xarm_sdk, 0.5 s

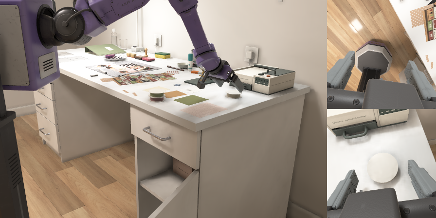R 419 -744 800, 53 -53 -67, -71 -71 0, 94. L 573 -15 1057, 0 0 -100, 0 -100 0, 94. Camera -826 -598 1124, 94 9 -33, 10 -99 0
right.set_servo_cartesian([419.5, -744.3, 800.2, -179.9, -48.1, -45.1])
right.set_gripper_position(850)
left.set_servo_cartesian([573.2, -14.9, 1056.9, 180.0, 0.0, 0.0])
left.set_gripper_position(850)

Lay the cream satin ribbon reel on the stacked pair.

right.set_servo_cartesian([435.1, -759.5, 776.5, -179.9, -48.1, -45.1])
left.set_servo_cartesian([573.3, -15.1, 1056.7, 180.0, 0.0, 0.0])
